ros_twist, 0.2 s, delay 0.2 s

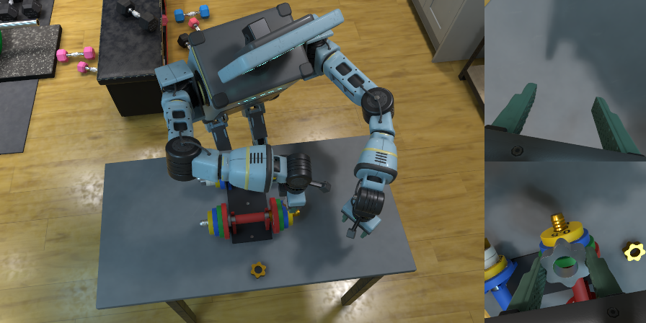R 532 -57 996, 0 -1 -100, 94 -34 1, 45. L 654 125 877, 1 1 -100, -94 -35 -1, 66. Base. Camera 944 -371 2151, -46 18 -87, 40 92 -2

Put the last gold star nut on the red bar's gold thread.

right_twist: {linear: {x: 0.000, y: 0.000, z: 0.000}, angular: {x: 0.00, y: 0.00, z: 0.00}}
right_gripper: {position: 0.035}
left_twist: {linear: {x: 0.002, y: -0.002, z: 0.002}, angular: {x: 0.00, y: 0.00, z: 0.00}}
left_gripper: {position: 0.066}
cmd_vel: {linear: {x: 0.006, y: -0.130}, angular: {z: -0.54}}
